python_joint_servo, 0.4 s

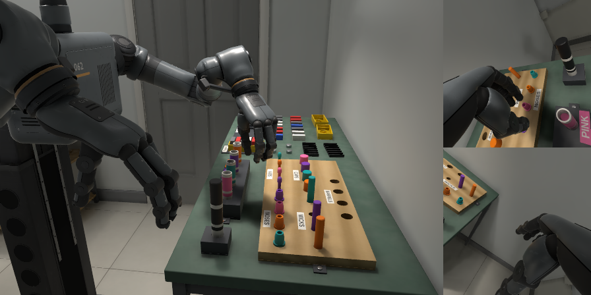R joints -15 56 43 135 69 -95 16, 407 -450 213, 0 0 -100, 100 0 0, 96, tips 17 -13 122, 29 106 123, 6 107 125, -18 107 121. L joints 53 33 -49 114 51 -77 27, 534 -62 132, 0 -1 -100, -64 77 -1, 30, tips 17 -23 124, 26 -70 125, 6 -71 125, -13 -41 63. Torso joints 653. Base. Camera 589 -787 412, -17 92 -34, 99 17 -3
right.servo_j([-0.254, 0.974, 0.750, 2.360, 1.206, -1.657, 0.275])
right.gripper.move(0.096)
right.move_thumb(0.017, -0.013, 0.122)
right.move_index(0.029, 0.106, 0.123)
right.move_middle(0.006, 0.107, 0.125)
right.move_ring(-0.018, 0.107, 0.121)
left.servo_j([0.925, 0.579, -0.849, 1.987, 0.884, -1.335, 0.463])
left.gripper.move(0.030)
left.move_thumb(0.017, -0.023, 0.124)
left.move_index(0.026, -0.070, 0.125)
left.move_middle(0.006, -0.071, 0.125)
left.move_ring(-0.013, -0.041, 0.063)
torso.move(0.653)
base.move(0.000, 0.000, 0.000)

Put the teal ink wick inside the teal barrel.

right.servo_j([-0.254, 0.974, 0.749, 2.359, 1.206, -1.657, 0.275])
left.servo_j([1.010, 0.516, -0.836, 1.651, 0.945, -1.230, 0.304])
left.gripper.move(0.031)
left.move_thumb(0.017, -0.022, 0.124)
left.move_ring(-0.013, -0.040, 0.066)
